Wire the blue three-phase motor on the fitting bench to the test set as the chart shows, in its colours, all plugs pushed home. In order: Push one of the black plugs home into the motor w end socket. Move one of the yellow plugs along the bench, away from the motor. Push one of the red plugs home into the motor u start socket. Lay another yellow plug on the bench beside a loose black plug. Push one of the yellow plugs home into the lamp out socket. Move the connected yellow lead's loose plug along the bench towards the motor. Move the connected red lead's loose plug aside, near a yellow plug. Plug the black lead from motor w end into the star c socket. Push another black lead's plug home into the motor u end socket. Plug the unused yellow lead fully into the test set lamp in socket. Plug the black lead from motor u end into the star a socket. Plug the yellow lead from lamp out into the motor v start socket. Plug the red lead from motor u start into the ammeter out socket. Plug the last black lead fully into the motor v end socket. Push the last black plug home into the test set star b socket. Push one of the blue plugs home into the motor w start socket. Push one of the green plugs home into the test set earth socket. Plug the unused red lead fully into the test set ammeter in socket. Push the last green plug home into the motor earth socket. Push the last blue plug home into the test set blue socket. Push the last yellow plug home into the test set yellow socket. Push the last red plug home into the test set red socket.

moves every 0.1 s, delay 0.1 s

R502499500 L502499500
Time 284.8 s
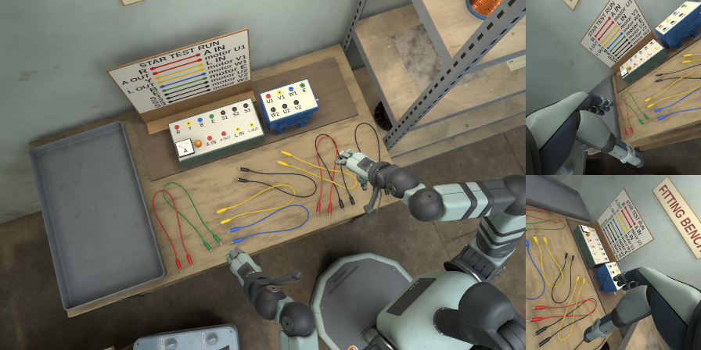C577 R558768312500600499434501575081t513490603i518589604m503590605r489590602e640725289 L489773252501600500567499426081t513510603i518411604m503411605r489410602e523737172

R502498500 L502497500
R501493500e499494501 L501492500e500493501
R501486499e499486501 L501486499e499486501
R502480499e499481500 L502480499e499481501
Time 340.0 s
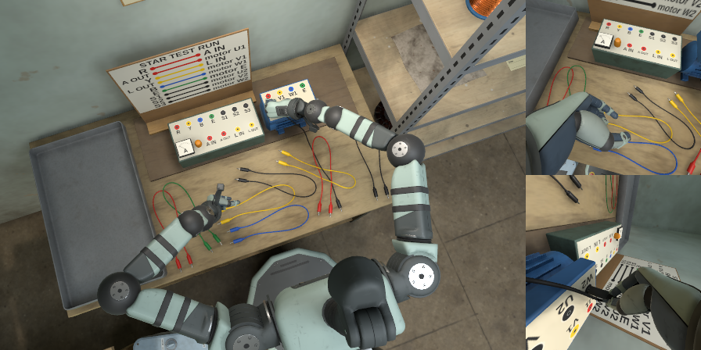C577 R506816384477568569405500469000t507539603i515539604m505538553r492536547e589748320 L475815302574565518566435463017t512481605i513440605m506463563r491466556e421736236

Rt506505499i501494497m500500502r500499502
Rt506493501i499506500m500500505r500499504
Rt506485502i498515501m500498507r500498507
Rt506484501i498516501m500499507r500498506
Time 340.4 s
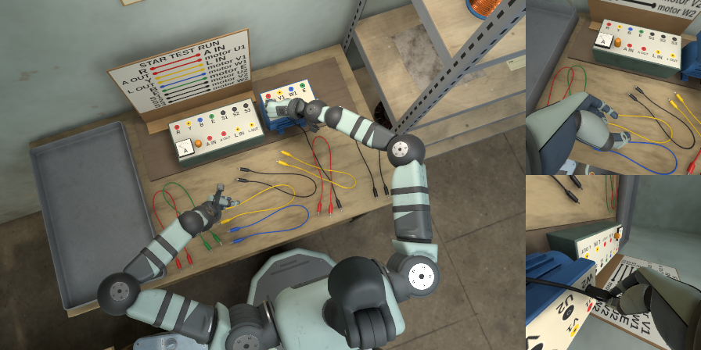C577 R506816384477568570405500469000t507538603i515540604m505538555r492535549e589748320 L475815302574565518566435463017t512481605i513440605m506463563r491466556e421736235

Rt505486501i498512501m500500506r500499504
Rt503490500m500500502r500500502
Rm500500501
hold
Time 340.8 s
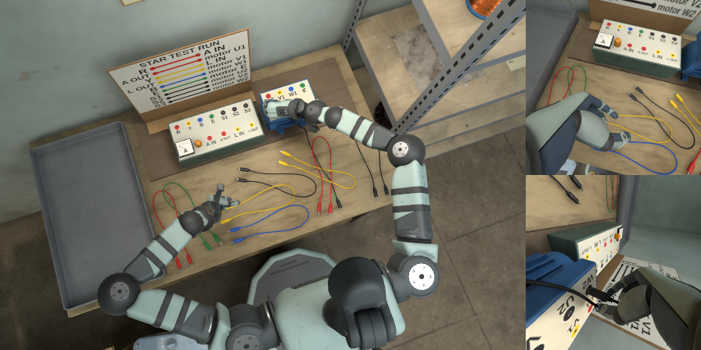C577 R506816384477568569405500469011t513522604i513555605m505537562r492534555e589748320 L475814302574565518566435463017t512481605i513440605m506463563r491466556e421736235

hold
Rt500499501
Rt500500501
Rt500501501
Rt499502500
R501498498t499502500
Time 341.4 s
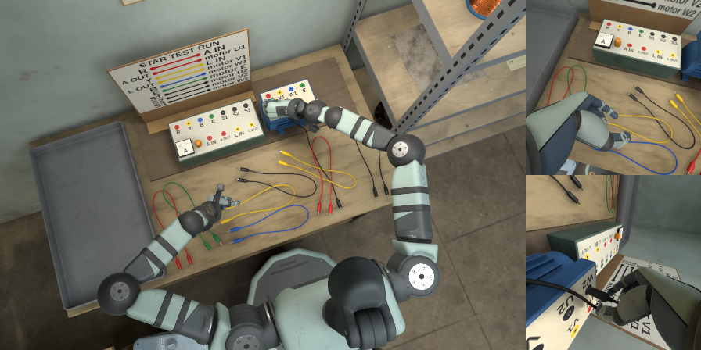C577 R506816384477568569405500469013t514520605i513555605m505536562r492534555e589748320 L475815302574565518566435463017t512481605i513440605m506463563r491466556e421736235

R502497496t499502500
R503496494
R503495494t500501500
R502496495t500501500
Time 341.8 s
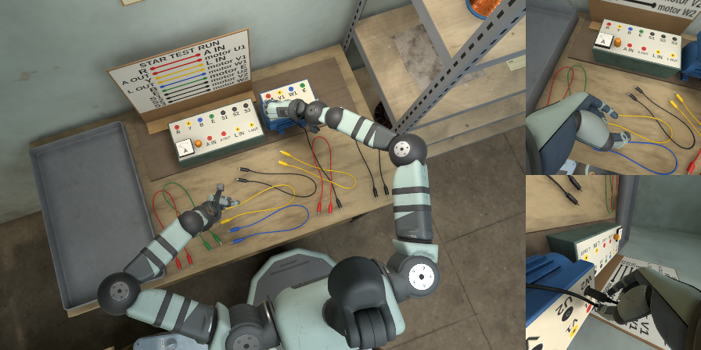C577 R507815383477568570405500469011t513523605i513555605m505536562r492534555e590747320 L475815302574565518566435463017t512481605i513440605m506463563r491466556e421736236

R502496496e503501500
hold
hold
hold
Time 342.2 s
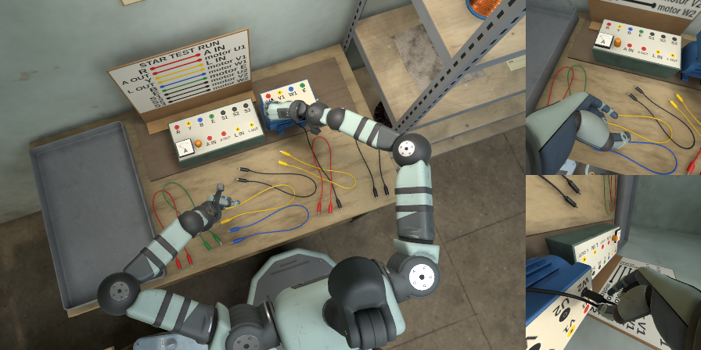C577 R507814381477568570405500469010t513523605i513555605m505536562r492534555e592746320 L475814302574565518566435463017t512481605i513440605m506463563r491466556e421736236

hold
hold
R499500501
R498501503t500502500i500499500
R499501502t500505500i500496500
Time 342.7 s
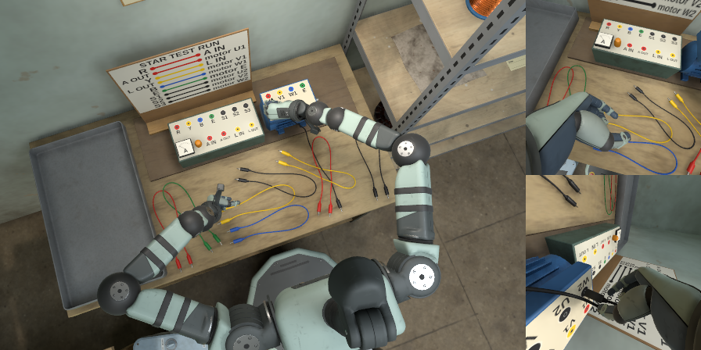C577 R507814382477568569405500469010t513523605i513555605m505536562r492534555e592746320 L475815302574565518566435463017t512481605i513440605m506463563r491466556e421736236

Rt500505500
Rt500505500i500496500
Rt500505500i501495500
Rt500505500
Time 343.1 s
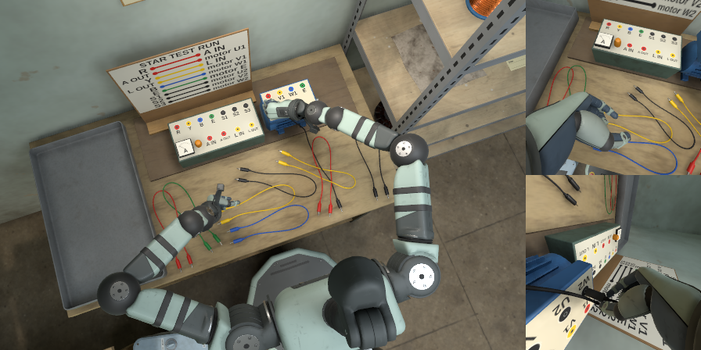C577 R506815382477568569405500469003t513528605i513551605m505536562r492534555e591747320 L475815302574565518566435463017t512481605i513440605m506463563r491466556e421736236

Rt500500499i501495500
Ri500495500
Ri500495500
Ri500495499
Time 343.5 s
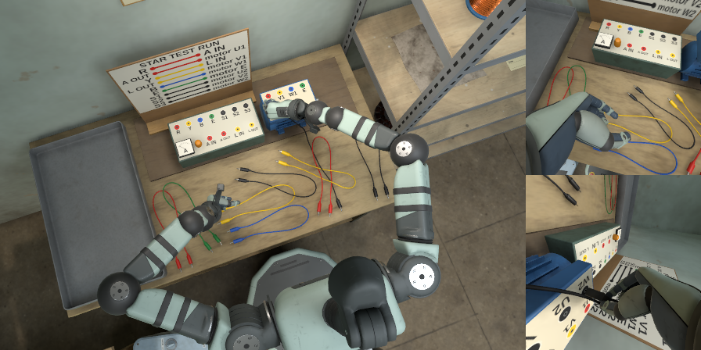C577 R506815383477568569405500469000t512529604i514546606m505536562r492534555e591747320 L475815302574565518566435463017t512481605i513440605m506463563r491466556e421736236

Rt500499501i501495499
Rt500499500
Rt501504499i501496499
Rt501509497i501492497m500500497r500500497
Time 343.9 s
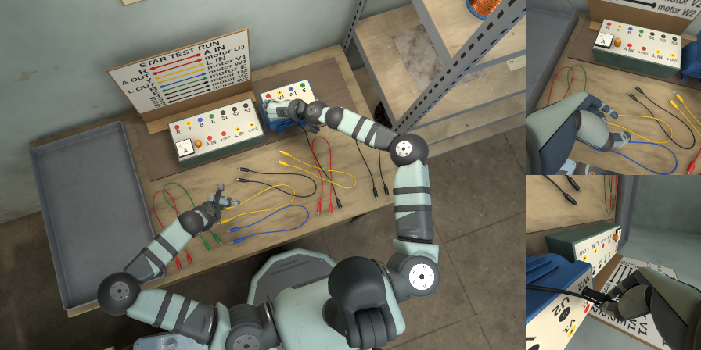C577 R506815382477568569405500469000t512528604i514541605m505536562r492534555e591747320 L475815302574565518566435463017t512481605i513440605m506463563r491466556e421736236

Rt501508499i501494498
Rt501507499i501495498
Ri501495498m500500498r500500498
Rt501503499i500499499m500500499r500500499
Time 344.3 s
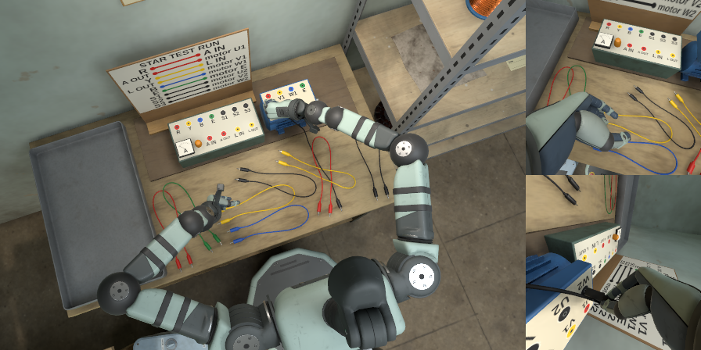C577 R506815383477568570405500469000t512532604i515539604m505536559r492534552e591747320 L475815302574565518566435463017t512481605i513440605m506463563r491466556e421736236

Rt501496500i499508501m500500501r500500501
Rt500491500i498516501m500500504r500500504
Rt500490500i498517501
Rt500491500m500500502
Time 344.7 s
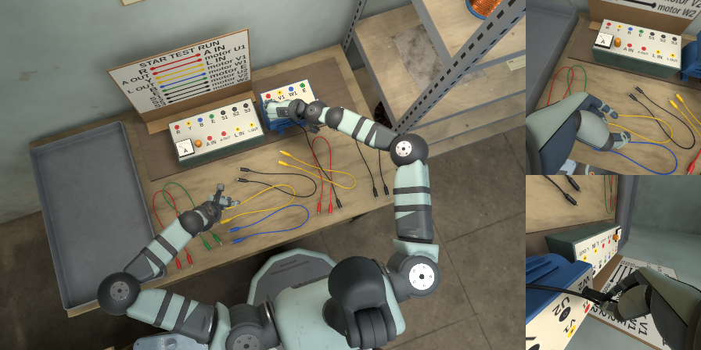C577 R506815382477568569405500469003t512527604i514549605m505536561r492534554e591747320 L475815302574565518566435463017t512481605i513440605m506463563r491466556e421736236

Rt500496500
hold
R501499499
R501499498t500501500
R502499496
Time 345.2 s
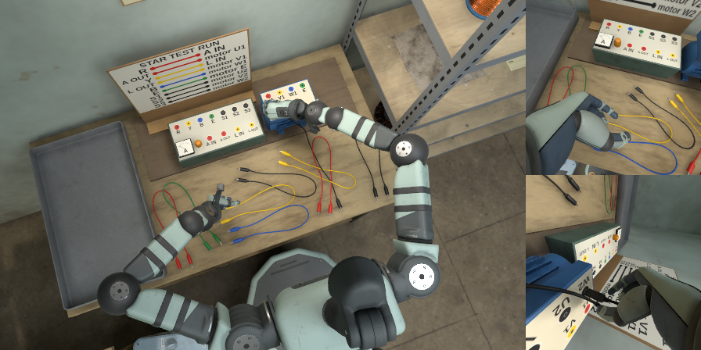C577 R506815382477568569405500469013t512521604i513557605m505537562r492534556e591747320 L475815302574565518566435463017t512481605i513440605m506463563r491466556e421736236

R502499496
hold
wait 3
R501498500t500502500i500498500
Ri500497500
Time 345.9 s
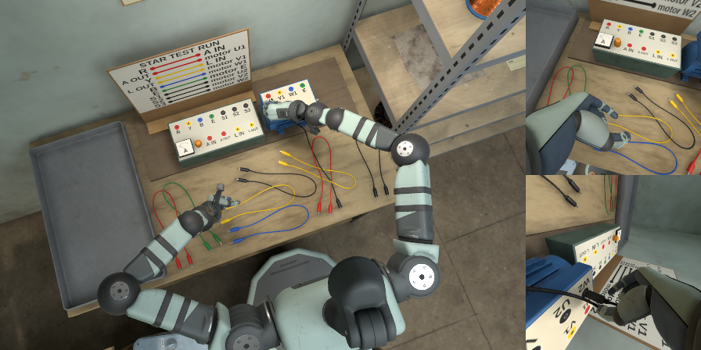C577 R507815382477568569405500469013t512522604i513557605m505537562r492534556e591747320 L475815302574565518566435463017t512481605i513440605m506463563r491466556e421736236

Rt501507499i501492499m500500498r500500498
R501499499t500501500i500498500m499500500r500499500
Rt500503500i500497500m500500501
Rt500502501i500497501r500500501
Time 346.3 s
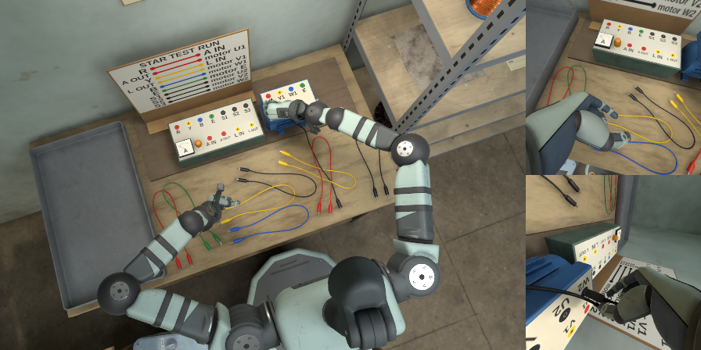C577 R507814382477568569405500469006t513526604i513552605m505536561r492534555e591747320 L475815302574565518566435463017t512481605i513440605m506463563r491466556e421736236

hold
R501499499t500504500i501495500
Rt500499500i501493500
Rt500499500
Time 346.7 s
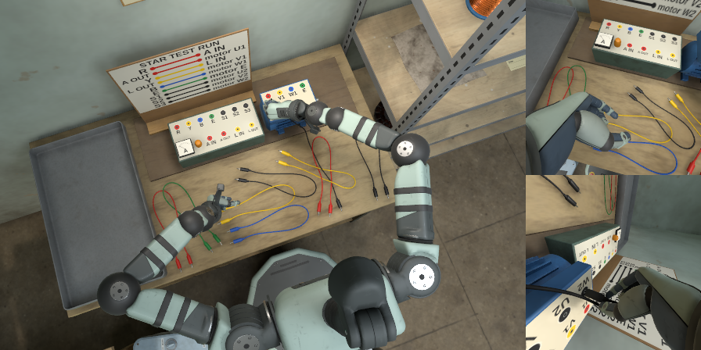C577 R507814382477568569405500469003t513527605i513549606m505536563r492534556e591746320 L475815302574565518566435463017t512481605i513440605m506463563r491466556e421736236

Rt500502499
Rt501509498i501494497m500500499r500500499
Rt501513497i502491496m500500497r500500497
Rt501507499i501496498
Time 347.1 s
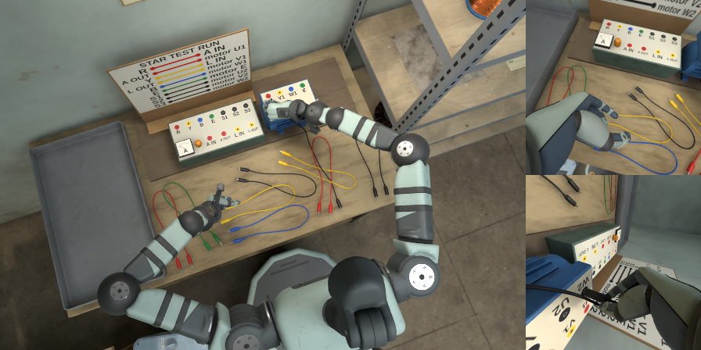C577 R507814382477568569405500469000t513529604i514543605m505536562r492534555e591746320 L475815302574565518566435463017t512481605i513440605m506463563r491466556e421736236

Rm500500497
Rt501506498i500496498m500500497r500500498
Rt501508498i501494498r500500498
Rt501509497i501492497m500500497r500500498
Rt501510496i501491496r500500498
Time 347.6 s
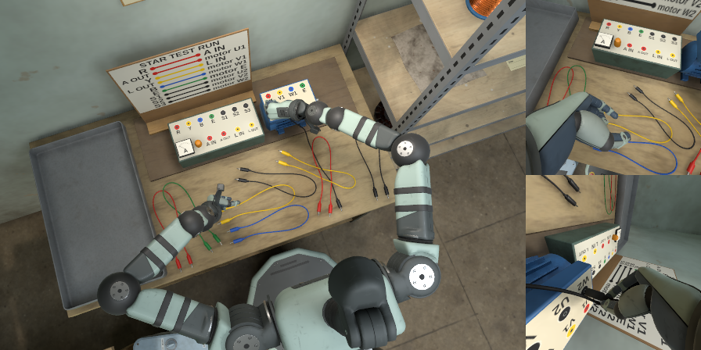C577 R507814382477568570405500469000t512533604i515541604m505537557r492534551e591746320 L475815302574565518566435463017t512481605i513440605m506463563r491466556e421736236

Rt502511496i502489496m500500497r500500498
Rt502512496i502489496r500500498
R501501499t502511496i501489495m500500498r500501498
R502504500t502511496m500501498
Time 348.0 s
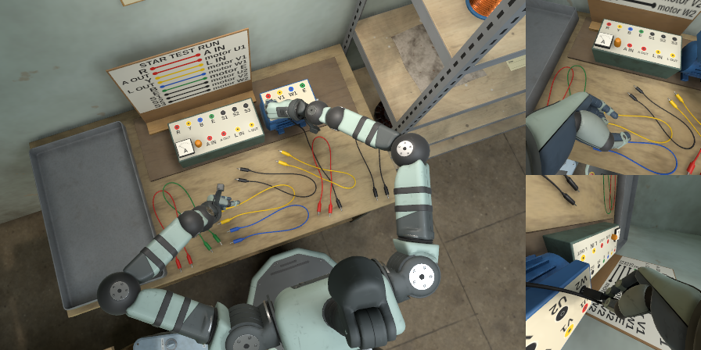C577 R506814382477568570405500469000t512535603i518539604m506537554r492534549e591746320 L475815302574565518566435463017t512481605i513440605m506463563r491466556e421736236

R503505500t503512496i500489495
R503507499r500501499
R503509499
R504511498t506513496i502487494
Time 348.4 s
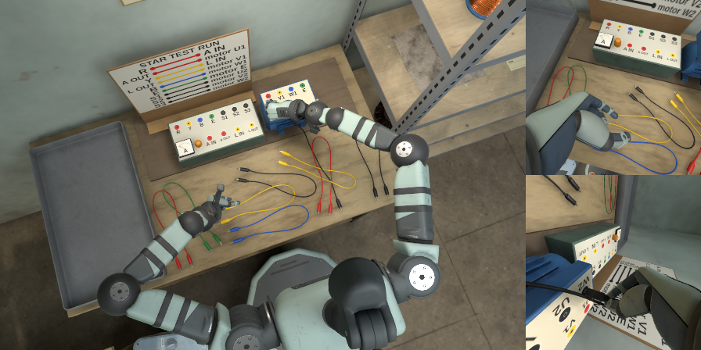C577 R506815382476568570405499468000t508536603i515539604m506538553r492535547e591747320 L475814302574565518566435463017t512481605i513440605m506463563r491466556e421736236

R505512498r500501499
R506511499
R507511499i502486493
R507512498
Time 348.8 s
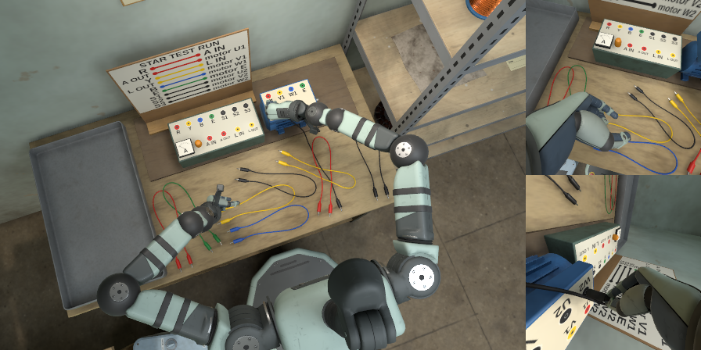C577 R506815382476567570405499468000t507539602i516539604m506538553r492536546e591748320 L475815301574565518566435463017t512481605i513440605m506463563r491466556e421736236

hold
hold
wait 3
R505511500
R504511501
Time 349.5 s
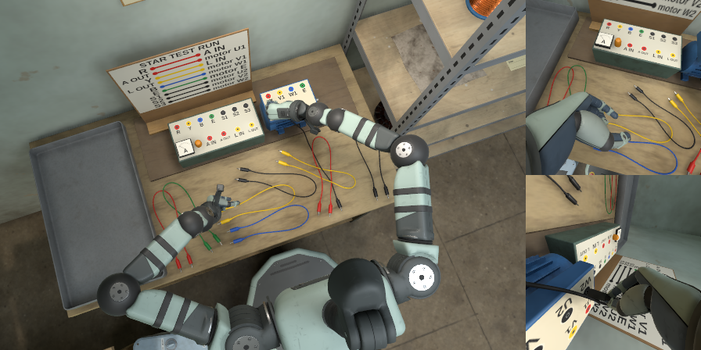C577 R507815382476567570405499468000t506540602i514540605m506538553r492536546e591748320 L475815302574565518566435463017t512481605i513440605m506463563r491466556e421736236

R505511502
R505511502
hold
R504510500
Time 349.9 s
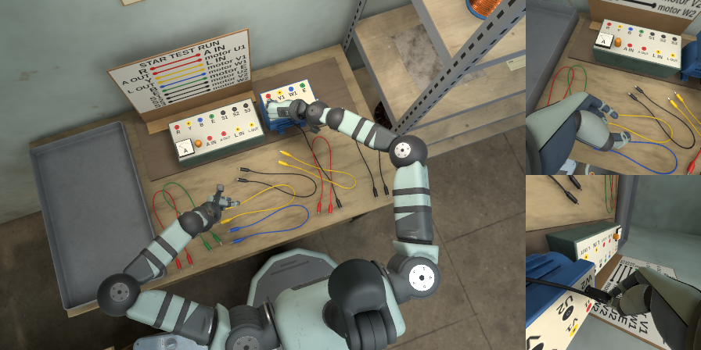C577 R507816383476567570405499469000t507541602i515539604m506538553r492536546e591749321 L475814301574565518566435463017t512481605i513440605m506463563r491466556e421736236

hold
R504509497
R505509497
hold
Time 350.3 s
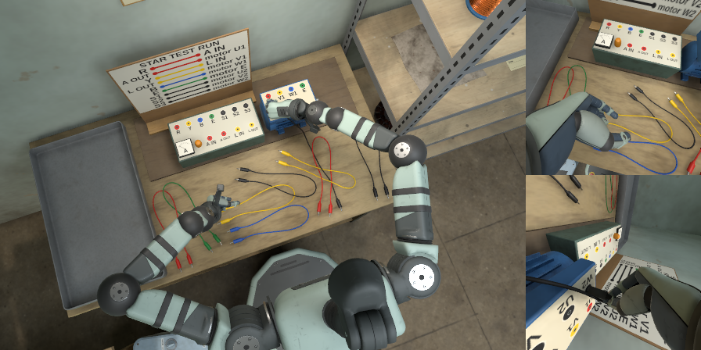C577 R507816383476567570405499469000t507541601i515538604m506538553r492536546e590749321 L475815302574565518566435463017t512481605i513440605m506463563r491466556e421736236

hold
hold
hold
hold
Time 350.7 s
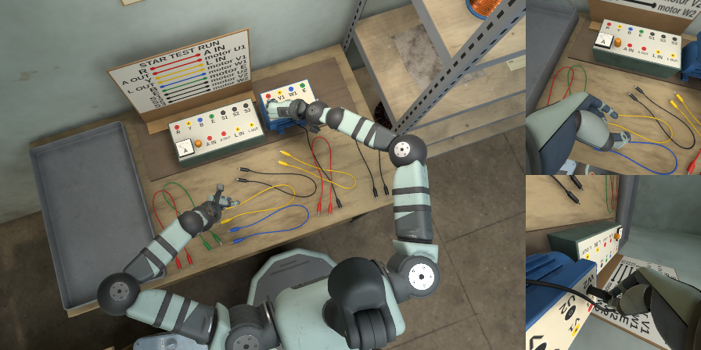C577 R507816383476567570405499469000t507541601i515538604m506538553r492536546e591749321 L475815302574565518566435463017t512481605i513440605m506463563r491466556e421736236

hold
hold
hold
hold
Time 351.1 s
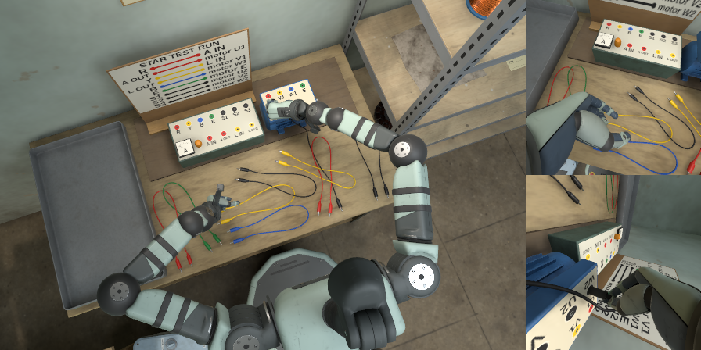C577 R507817383476568570405499469000t507541601i515538604m506538553r492536546e591749321 L475815302574565518566435463017t512481605i513440605m506463563r491466556e421736236

hold
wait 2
R503506498
R502506499
hold
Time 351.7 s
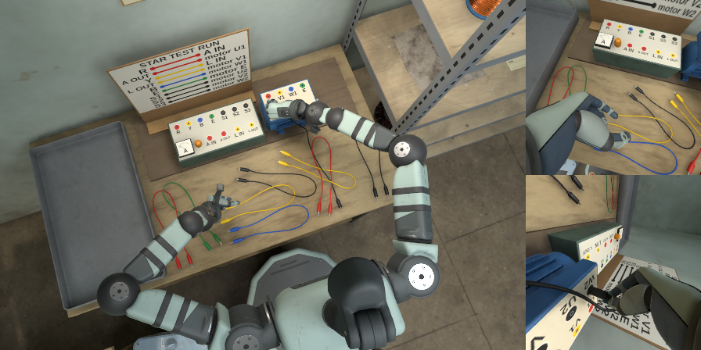C577 R507817383476568570405499469000t507541601i515538604m506538553r492536546e590749321 L475815302574565518566435463017t512481605i513440605m506463563r491466556e421736236

R503507500
R503508500
R502508499i502489495
R503508498
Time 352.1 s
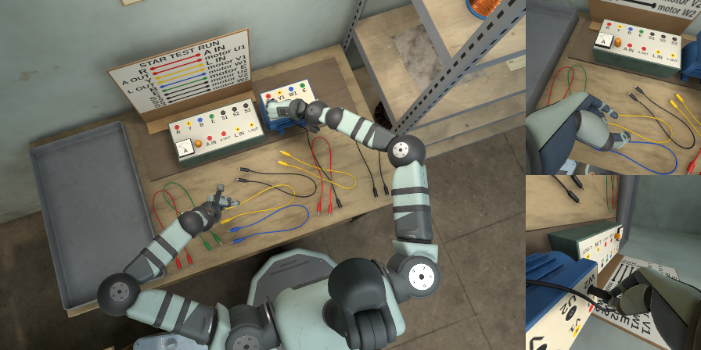C577 R507817384476567570405499469000t507541601i515537603m506538553r492536546e590749321 L475814302574565518566435463017t512481605i513440605m506463563r491466556e421736236

R504508498
Ri502488494
hold
hold
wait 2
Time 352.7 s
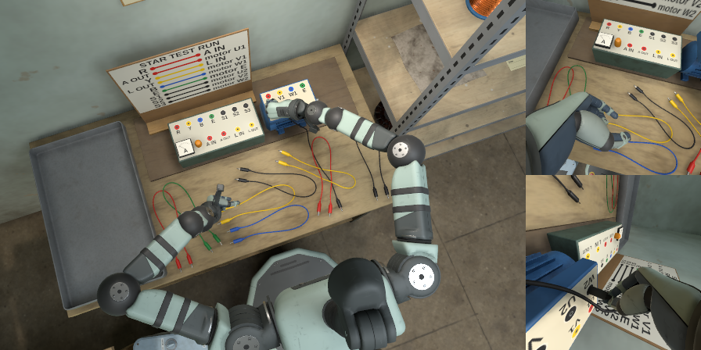C577 R506817384476567570405499469000t507542601i515537604m506538553r492536546e590749321 L475815302574565518566435463017t512481605i513440605m506463563r491466556e421736236

R503503498
R501498499
R501498499t506501500i501496498m500500502r500499502
Rt505490502i498509501m500499506r500497505
Rt505482503i498518502m500500507r500499505
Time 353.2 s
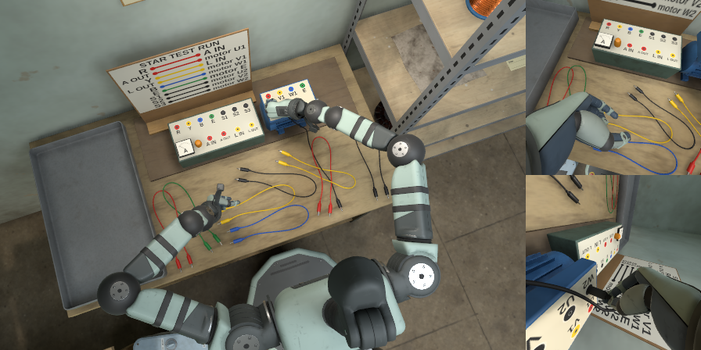C577 R506817384477568569405500469000t508541601i516537603m505538553r492536547e589748321 L475815302574565518566435463017t512481605i513440605m506463563r491466556e421736236

Rt505481503i497520502m500500505r500498506
Ri497516503m500500505r500500505
Rt502492501i499506500m500500502
Rt501495500m500500502
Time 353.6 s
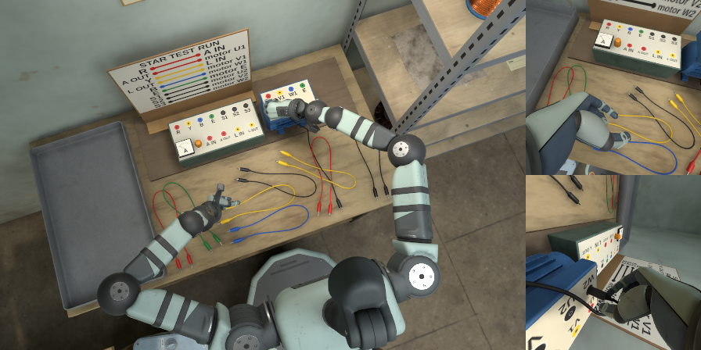C577 R507816384477568569405500469009t512524604i513555605m506537560r492534554e590748320 L475814302574565518566435463017t512481605i513440605m506463563r491466556e421736236

R501499499t501497500
R502498495t501494500i500503500
R504497491t501493500i500504500
R506496487t500494500
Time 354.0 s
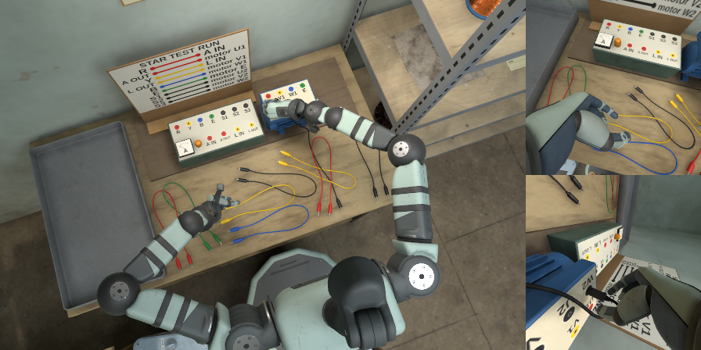C577 R506816383477568569405500469014t513520604i513557605m506537562r492534555e590748320 L475815302574565518566435463017t512481605i513440605m506463563r491466556e421736236

R507494483t500498500e513496499
R508486481t499501500
R507479482t499503500
R504485488
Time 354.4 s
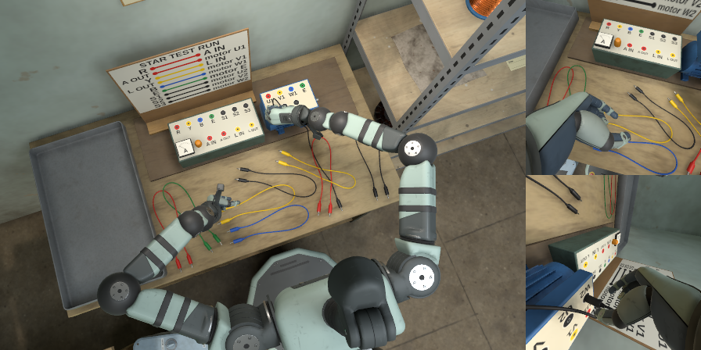C577 R509813377477568570405500469020t513516604i513560605m506537562r492534555e596744320 L475815302574565518566435463017t512481605i513440605m506463563r491466556e421736235

hold
hold
hold
hold
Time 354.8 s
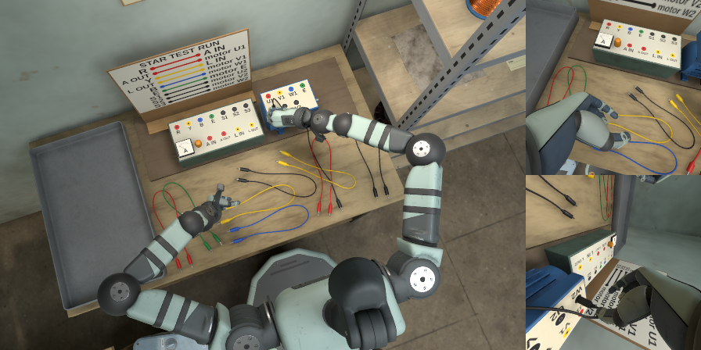C577 R510809374477568570405500469018t513518604i513560605m506537562r492534555e598741319 L475815302574565518566435463017t512481605i513440605m506463563r491466556e421736236

hold
hold
R502499498
hold
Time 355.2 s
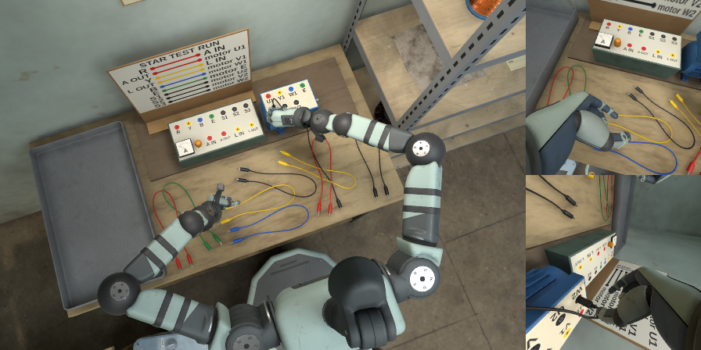C577 R510809374477568569405500469018t513518604i513560605m506537562r492534555e598741319 L475815302574565518566435463017t512481605i513440605m506463563r491466556e421736236

hold
hold
R502488498
R503478496500501501500
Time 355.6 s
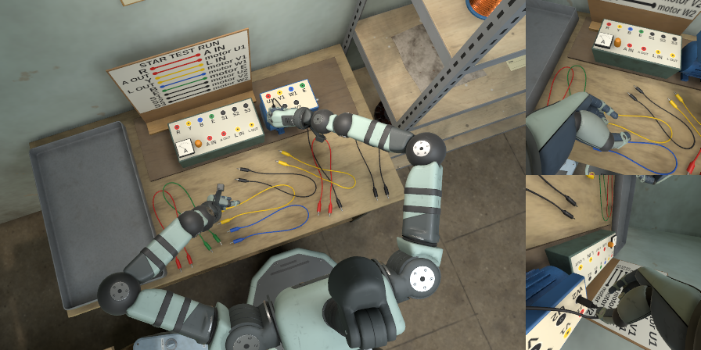C577 R510809374477568569405500469018t513518604i513560605m506537562r492534555e599741319 L475815302574565518566435463017t512481605i513440605m506463563r491466556e421736236

R505478493496505504500
R507485490492510508500
R509493489491512510500
R509499488491512511500
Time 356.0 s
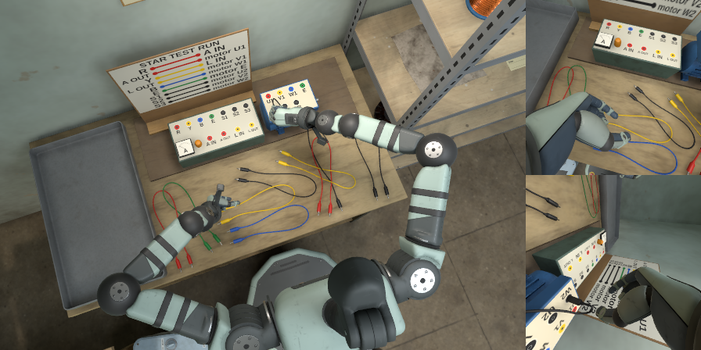C577 R512801370478572566403490479018t513518604i513560605m506537562r492534555e603737317 L475815302574565518566435463017t512481605i513440605m506463563r491466556e421736236

R509504488491512511500
R509507489491512510500
R508510490491512510500
R507510491491512511500e511518500
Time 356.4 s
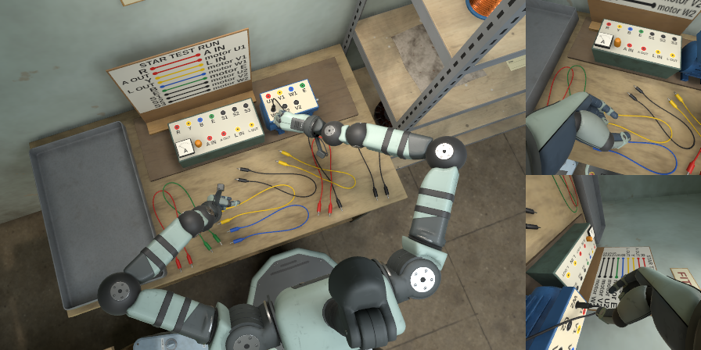C577 R516804366478577560404473500018t513518604i513560605m506537562r492534555e610740316 L475815302574565518566435463017t512481605i513440605m506463563r491466556e421736236

R507511491491512511500
R507511492491513511500
R506512492491512510500
R506512492491512510500
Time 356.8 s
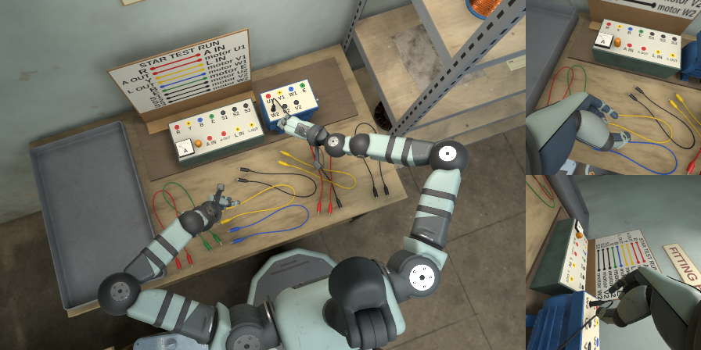C577 R519809362476581553412459523018t513518604i513560605m506537562r492534555e615747316 L475815302574565518566435463017t512481605i513440605m506463563r491466556e421736236

R506512493491512511500
R506513493491512511500
R505514494491512510500
R505514494490512510500
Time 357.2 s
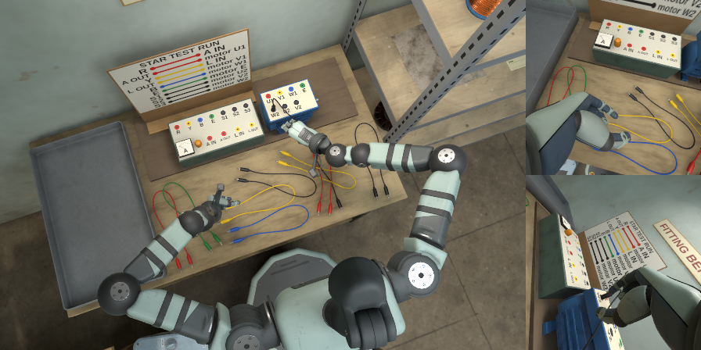C577 R521815359472584546425451544018t513518604i513560605m506537562r492534555e617754315 L475815302574565518566435463017t512481605i513440605m506463563r491466556e421736236

R505514494491512510500
R505514494491513511500
R504514495491512511500e499518499
R504514495491512510500e500519498
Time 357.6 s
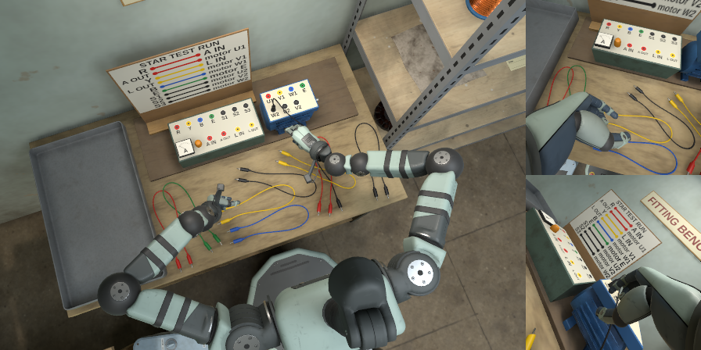C577 R523822357467585540444448564018t513518604i513560605m506537562r492534555e618760315 L475815302574565518566435463017t512481605i513440605m506463563r491466556e421736236

R505514495491512510500
R504514495491512511500
R504514496491512511500
R504515496491512510500
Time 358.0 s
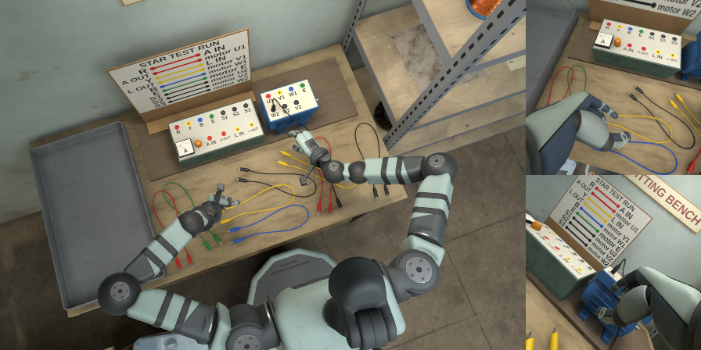C577 R524828355460585535466451580018t513518604i513560605m506537562r492534555e617768314 L475815302574565518566435463017t512481605i513440605m506463563r491466556e421736236

R503515496491512510500
R503515496491512510500
R504515496491513510500
R503515497491512510500
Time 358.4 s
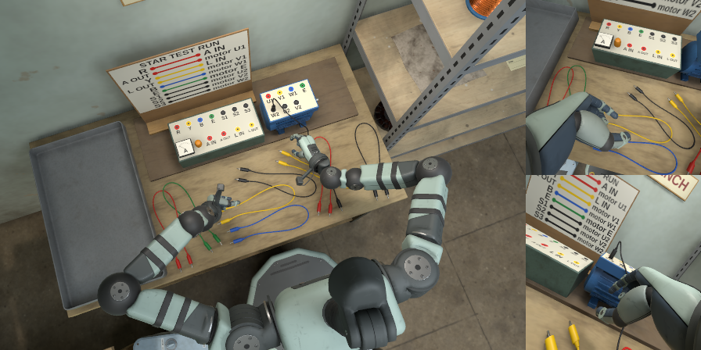C577 R525835353453583531489460591018t513518604i513560605m506537562r492534555e616774314 L475815302574565518566435463017t512481605i513440605m506463563r491466556e421736236

R503515497491512511500
R503515497491512511500
R503516497491512510500
R502516497491512510500e497519493
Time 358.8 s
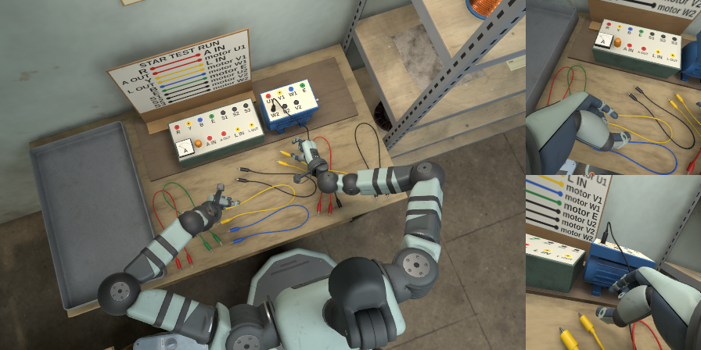C577 R526842352446579529512473595018t513518604i513560605m506537562r492534555e615780312 L475815302574565518566435463017t512481605i513440605m506463563r491466556e421736236

R502516497491512510500e498520492
R502515498491512510500
R501513498492512510500
R502513499493510509500
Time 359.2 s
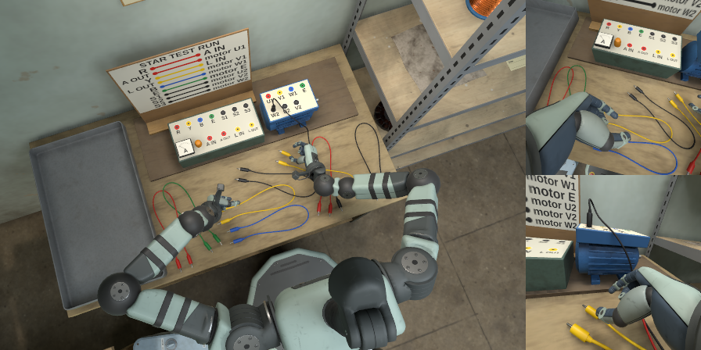C577 R527849352439574529533490594018t513518604i513560605m506537562r492534555e614788309 L475815302574565518566435463017t512481605i513440605m506463563r491466556e421736236

R501511499494507506500
R501509499496505504500
R501505498
R501501499
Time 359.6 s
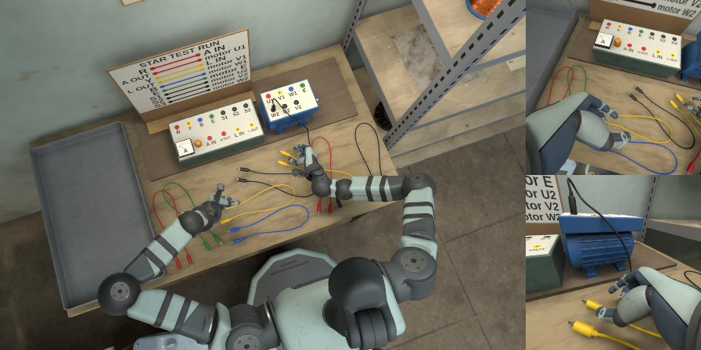C577 R527853351436571530543500590018t513518604i513560605m506537562r492534555e613793307 L475815302574565518566435463017t512481605i513440605m506463563r491466556e421736236

R501500499500500500500
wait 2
R498503502t500503500i500498500
R495507504500501500500t500502500i500499500
R494509504t500506499i500494499m500500499r500500499
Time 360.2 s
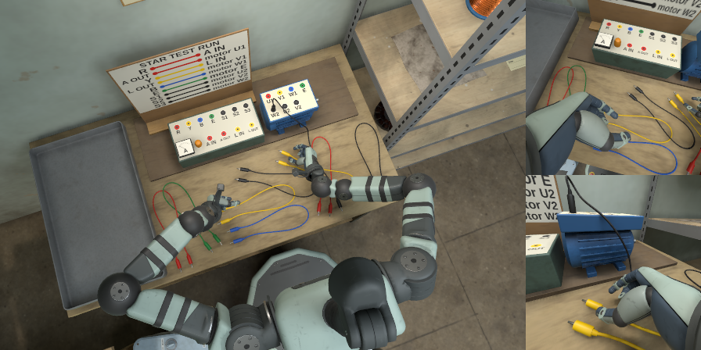C577 R527854352436571530543500590017t513519604i513560605m506537562r492534555e612793307 L475815302574565518566435463017t512481605i513440605m506463563r491466556e421736236

R494510504500501500500t500501500i500499500m500499500r500499500
R495510504t500502500i500499500
R496510503500501500500t501506499i501495499m500500499r500500499
R497509501t500499500i500502500m499500500r500501500
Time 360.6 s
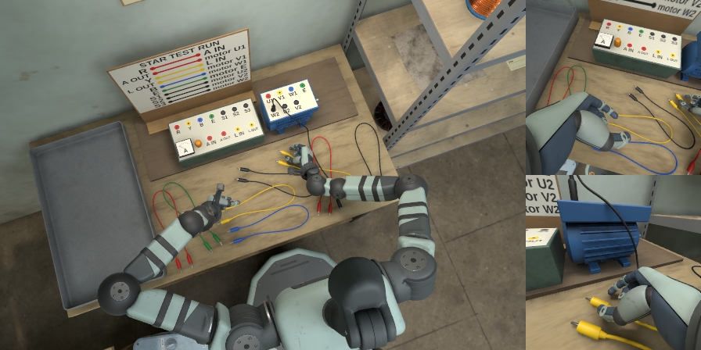C577 R524859354436571531544500590012t513522604i513557605m506536562r492533555e607796307 L475815302574565518566435463017t512481605i513440605m506463563r491466556e421736236

R498507500t500503500i500497500
Rt499507499i500493499m500500498r500500498
R500505499t500511497i501489497
Rt499509497i501490497m500500497
